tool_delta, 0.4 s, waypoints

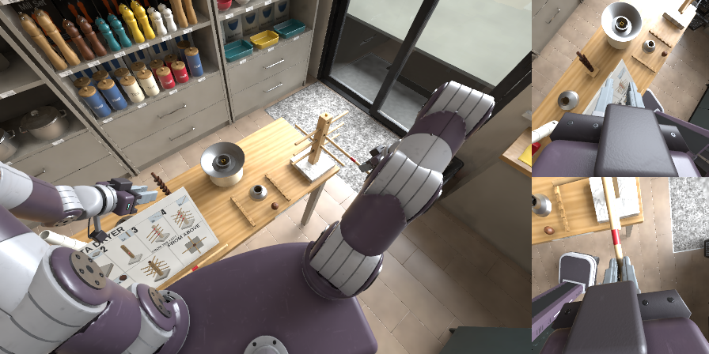R 371 721 492, -25 92 30, 79 1 61, 11. L -334 579 304, 27 80 54, 89 1 -45, 26. Base. Camera 965, 0 85 53, 100 0 0

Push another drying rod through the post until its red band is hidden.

R518501508500500500490 L500501500500500500500 B500500500
